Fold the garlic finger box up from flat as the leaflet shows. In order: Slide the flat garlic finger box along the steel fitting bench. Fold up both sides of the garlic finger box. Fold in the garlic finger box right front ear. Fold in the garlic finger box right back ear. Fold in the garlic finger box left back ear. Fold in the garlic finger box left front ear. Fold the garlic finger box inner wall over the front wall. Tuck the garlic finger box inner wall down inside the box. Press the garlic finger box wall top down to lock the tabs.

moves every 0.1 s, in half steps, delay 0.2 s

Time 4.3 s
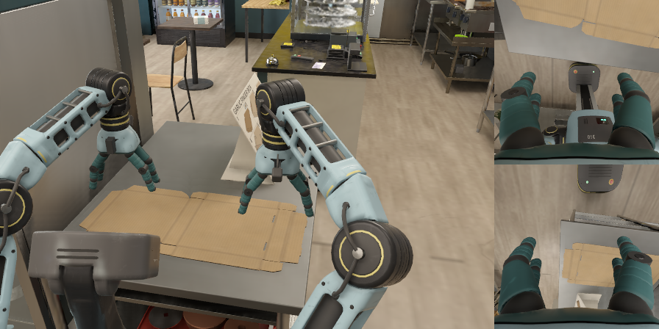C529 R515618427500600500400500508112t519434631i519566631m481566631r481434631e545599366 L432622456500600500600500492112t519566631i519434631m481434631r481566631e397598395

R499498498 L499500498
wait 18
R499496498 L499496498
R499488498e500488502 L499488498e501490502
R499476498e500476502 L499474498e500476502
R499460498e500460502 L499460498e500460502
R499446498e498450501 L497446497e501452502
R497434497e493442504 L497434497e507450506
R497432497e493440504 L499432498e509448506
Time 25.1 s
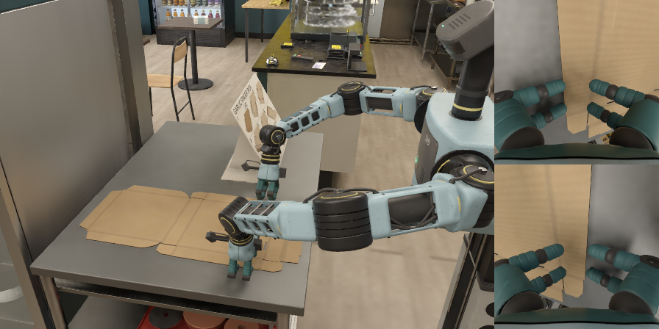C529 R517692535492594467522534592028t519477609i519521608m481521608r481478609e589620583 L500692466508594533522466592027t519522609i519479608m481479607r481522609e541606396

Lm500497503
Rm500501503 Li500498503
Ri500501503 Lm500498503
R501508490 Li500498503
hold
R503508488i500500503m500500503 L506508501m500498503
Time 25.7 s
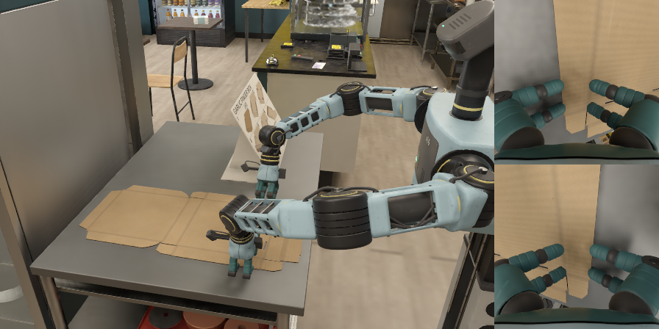C529 R516691534491594468522533592030t519477609i519523608m481523608r481478609e588620583 L500691466507594533522466592029t519522609i519477609m481477608r481522609e541606396

R522504485 L526504496
R547500479498498500500 L550500490e511480474
R577500472m500499504 L581498484e520476455
R599500470i500499502m500499503e546488539 L604500481i500499503m500499503e525486444
R614502467 L621500477500498498500i500500502e535504428
R622502465 L628502475e540512426
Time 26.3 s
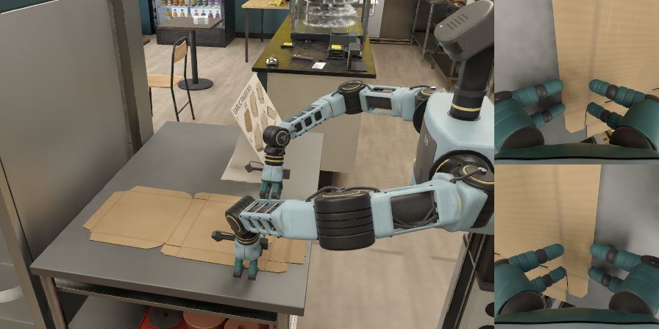C529 R523691532491594468521533592030t519477609i519524610m481523610r481478609e593618587 L507691464507594533522466592030t519522609i519476610m481476610r481522609e544602390

R627504464497498497500m500499501 L633502474i500501501m500501501e547524421
R627504464 L633504474i500502500m500502501
R624504466i500499500e557498527 L630502476502498499500e552526435
R618502466499498498500i500499500m500499501e552496524 L623502478i500502500m500502500e548526442
R607504470i500499499m500498500e543496517 L608502480i500502500m500502500
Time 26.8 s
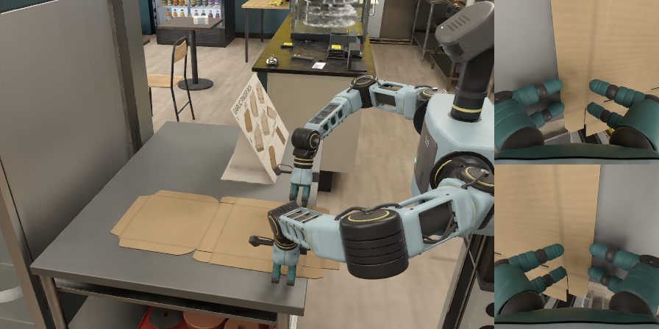C529 R547690526492594468521533592029t519477609i519523611m481523610r481478609e606617595 L532690458507594533521467592030t519522609i519476610m481476610r481522609e553605375

R589502473498498500500 L593502483i500503499m500503500
R563502481i500498499 L565502490
Ri500498499m500498499 Lm500504499
Li500504498m500504498
Rm500496498 Lm500505498
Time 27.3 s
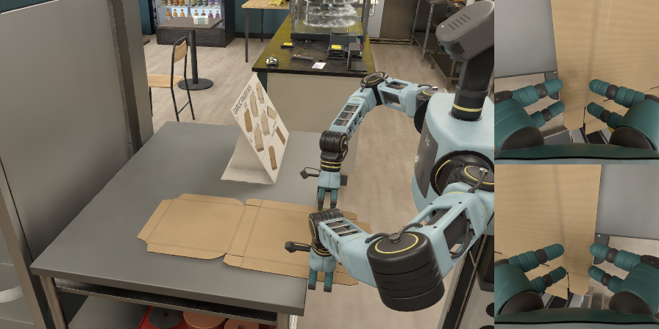C529 R564691522492594467520534592030t519477609i519524610m481524611r481478609e613616598 L550691454506594533520466592030t519522609i519476610m481475611r481522609e560608367

Ri500496499 Li500504498m500505497
Ri500496499m500496498 Li500504498
R503500497498500500500i500496498m500495497 L504498501502500499500i500504498m500505497
R500500506489500501500 L494498490509500496500i500505498m500505497e523512481
R497500518481500503500i500495498m500495497 L487498480517502496500e544522466
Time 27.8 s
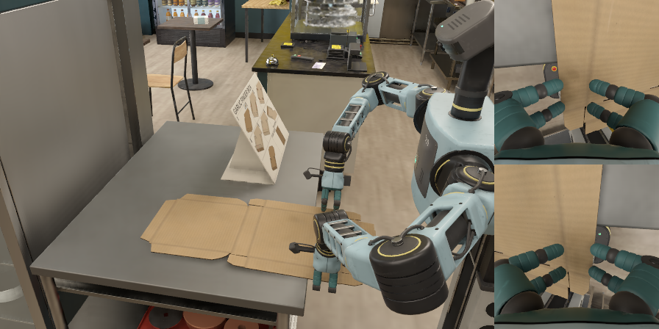C529 R565691522492594467520534592030t519477609i519524610m481524611r481478609e614616598 L551691454507594533520466592030t519522609i519476609m481476610r481522609e560608367

R499508520474500506500 L485506478526502494500e549520463
R500516516472500505500i500500501m500499500 L490516481528500495500i500500501m500501500e543518470
R500522506478500505500i500502501m500502501 L496522493524500496500i500497501m500498501
R497522495484502504500 L501524504m500497501
R497516481 L503516519m500497501
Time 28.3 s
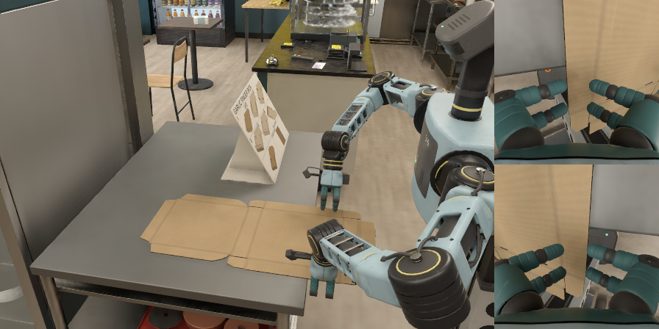C529 R565692524490588454519547586026t519477609i519520608m481520608r481478609e621617600 L549692451511588546519453586026t519522609i519480608m481480608r481522609e568612361

R495508470 L507508529
R494502466502500500500 L510502534
R496498468504500499500 L510496532498500501500
R498490475513500497500 L508488525489500503500
R500482485521500497500 L506480516480500505500
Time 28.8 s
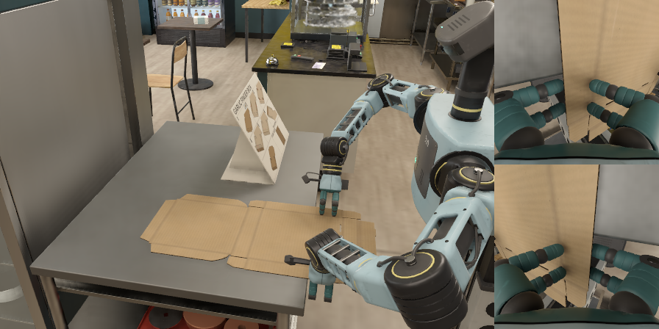C529 R563694519489586451519551584028t519477609i519522609m481522609r481478609e617619599 L549694456511586549519449584028t519522609i519478609m481478609r481522609e564613364

R500474492530500495500i500501500m500501500 L504476509469500507500
R499472496537500493500 L503474503463500509500
R500480498544500491500e424480472 L502482500456500509500m500501500
R500490500548500490500 L500490500452500510500r500501501
R500498500550500490500i500497499m500498499 L500498500449500512500i500503499
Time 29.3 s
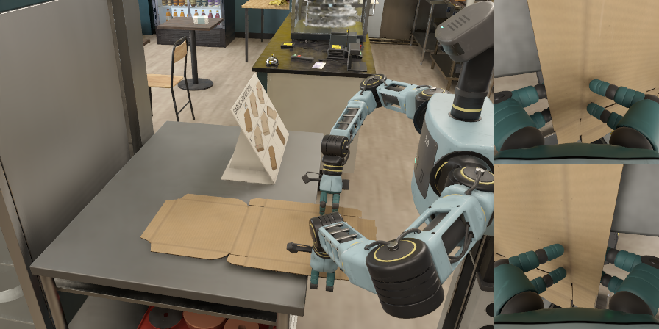C529 R563691517493594465521535591031t519477609i519524610m481524609r481478608e608617596 L550691458508593535520464591030t519522609i519476610m481476609r481522608e557609370

R498502500552500491500t500501500i500498499r500501500 L498502501449500514500t500499500i500502498m500502498r500499500
R490502499554500491500t500503499i500495497m500494497r500504499 L491502504447500513500t500497499i500506497m500506497r500496499
R475500500554500491500t500505497i500492495m500491495r500507497 L477500509447500513500t500495498i500509495m500509495r500493497
R451498500552498491500i500491495m500491495r500507497 L455498515449500512500t500495498i500510494m500510494r500492497
R426494498548498490500t500502499i500493496m500493496r500504499 L432496524453500513500t500498499i500507496m500507496r500496499
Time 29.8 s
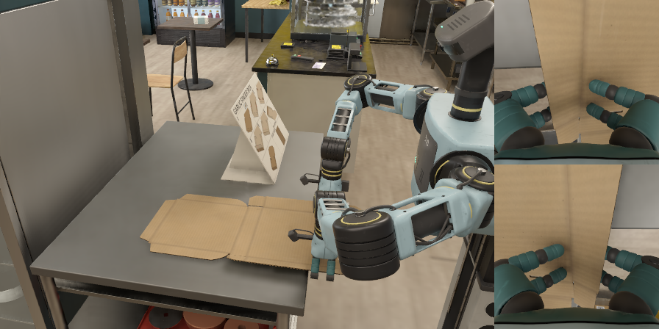C529 R562691518500600497522503598029t519479608i519525610m481524610r481480607e591615586 L549691457501600503522497598029t519521608i519476610m481476610r481520607e545606387

R404490494541498492500t500500501i500497499m500497499r500499501 L415492532460500510500t500501500i500502498m500502498r500501501
R393488491530500495500t500498501i500499500m500499500r500497502 L405488540471500507500t500502501i500500499m500500499r500504502e477492599
R389484484511500499500i500501500m500501500r500496502 L403484547491500504500t500503501i500499500m500499500r500505502
R394484479491500504500t500496502m500499500r500494503 L409482551508500500500r500504502
R408482474473498508500t500497501 L423482550526500496500t500503502i500502500m500502500r500505503
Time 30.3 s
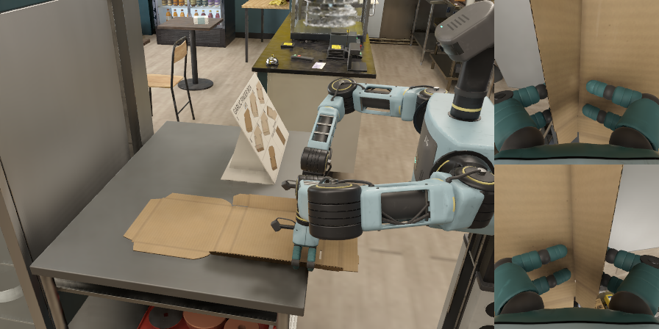C529 R546690520506597524521476595027t519481608i519524610m481524610r481483607e576614570 L533690461495597477521524595027t519519607i519476609m481476609r481517607e539604406

R425482470462498511500i500495498m500495498 L442480549539500493500i500504499m500504499r500504502
R449482466458498512500i500494497m500494497 L465480547543500492500i500506498m500506498
R470484465456500511500i500493496m500493496r500499500 L485482542543500492500i500507497m500507497
R484488467463500509500i500492496m500492496 L497490534536500495500i500508496m500508496
R491494471471500507500i500491495m500491495 L503496530530500495500i500509495m500509495
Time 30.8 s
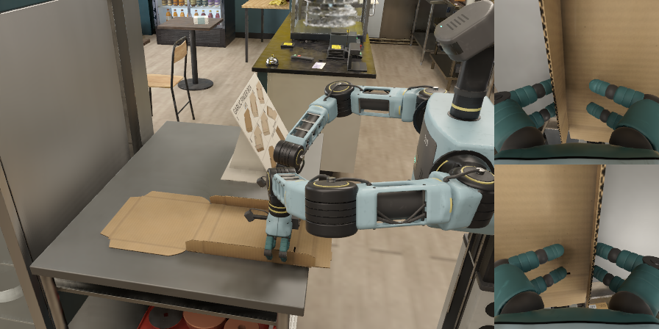C529 R530688515501600504521495598033t519477609i519527611m481527611r481478609e577616571 L521687470500600496521504598034t519522609i519473612m481472612r481522609e540606402

R498506477480500505500 L504504524521500497500i500509495m500510495
R497514479486498505500i500491496m500491496 L505510520515500498500i500510494m500510494
R500516485491498502500m500492497 L503512513m500509495
R499514487 Li500507497m500508496
Ri500493499m500493499 Lm500509497
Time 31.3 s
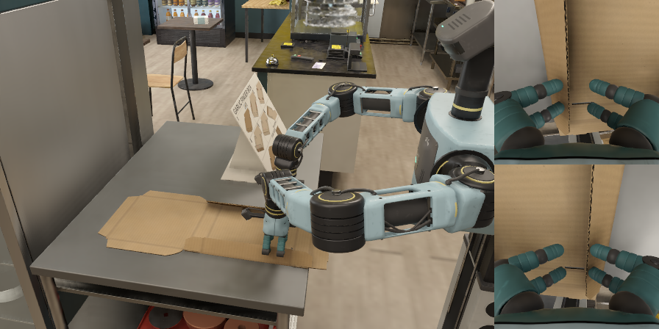C529 R528687511497599489521512597030t519477609i519523608m481524608r481478609e579617574 L521687475502599512521488597030t519523610i519477608m481476609r481523609e541608398

Li500507498
Ri500493500m500492499
Rm500492500 Li500507499m500509498
hold
R500510492498500500500i500492500m500492500 L503504505500500500500m500510498
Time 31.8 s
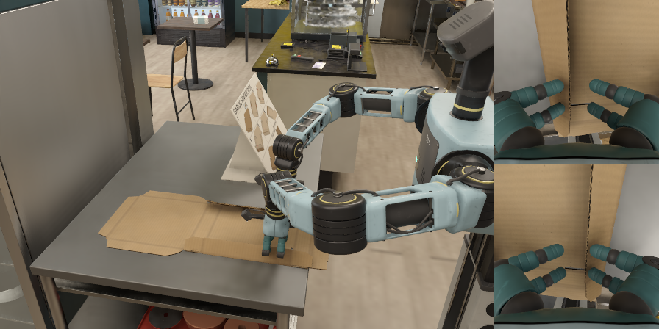C529 R528687511497599488521512597030t519477609i519523607m481523607r481478609e579618574 L521687475503599513520487597029t519523610i519477607m481476608r481523609e541609398

R500502498502500499500i500492500 L500496498496500501500i500507500
R502494507507500498500i500492500m500492500 L499488489492500500500
R506490518511498499500i500493500 L497486479489500501500
R509488529513498497500i500495500 L496486466485500502500m500505499
R513486538517500496500i500498500m500498500 L494486457483500504500i500501500m500502500
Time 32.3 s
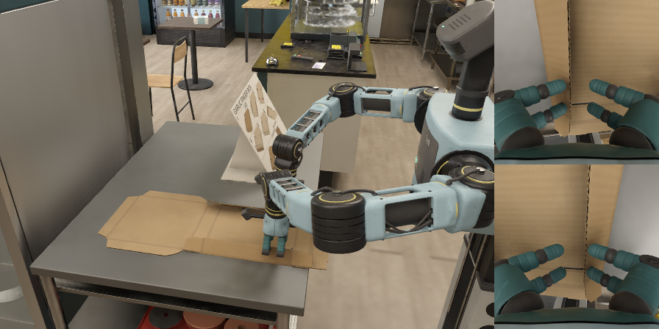C529 R528686512498600490521510597026t519477609i519519609m481519609r481478609e579617574 L520686474502599510521490597025t519523610i519482608m481482607r481523609e541608398

R512480542516500496500i500501501 L495480455483500504500i500498501m500500501
R511468538i500502501m500502501 L495468462i500497501m500498502
R514456526507506498500i500504501m500503501 L491454477494488500500i500495501m500496502
R523452514502520499500i500504500m500504500 L483446502498456500500i500495501m500496501e500470508
R538458504502534500500i500504500m500505500 L471450526498424500500m500495501
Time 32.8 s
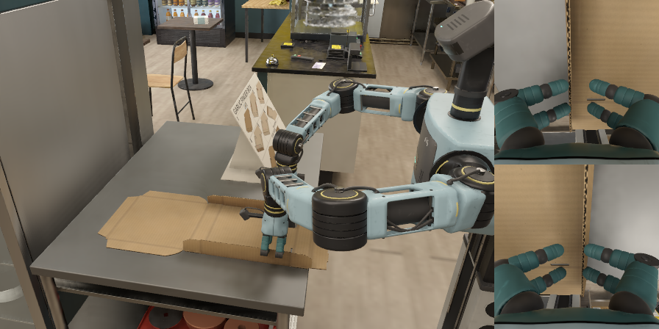C529 R530682519500600499521501598024t519477609i519517609m481517609r481478609e581613576 L519682466500600501520499598024t519523610i519482608m481484608r481523609e542604396

R550468498500546500500i500503500e517480521 L459472547498402500500
R559480496500550500500i500502500 L452496560498390500500m500497500
R563490496500552498500 L450518566500388500500m500498500
R566498494500552498500 L453536562500386502500
R564506494500552498500 L456550557501386502500
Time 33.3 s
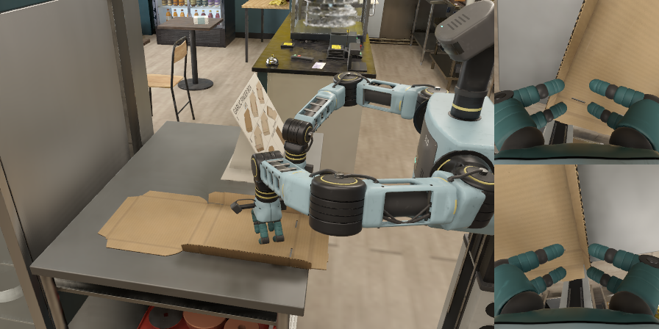C529 R538675520499600500545500589028t519477609i519522609m481522609r481478609e585610581 L512676473501600500465501594029t519523610i519478609m481478609r481523609e539602406

R558514492500546498500 L463562548501386502500
R547524493 L470566538501386502500
R532528496 L479566526500400502500
R519520497 L488558514500432502500
R511512499500502500500 L497544505
